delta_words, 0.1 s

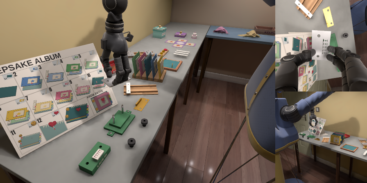R -90 314 603, -8 100 4, 67 8 -74, 35, tips 0 -29 176, 15 28 177, -15 28 177. Base. Camera 509, 1 54 84, 100 -1 0

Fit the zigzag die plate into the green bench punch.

R left 23 down 31 near 42 ccw 13 tipright 3 close 15t500528488i500477492m500478492 B500500500
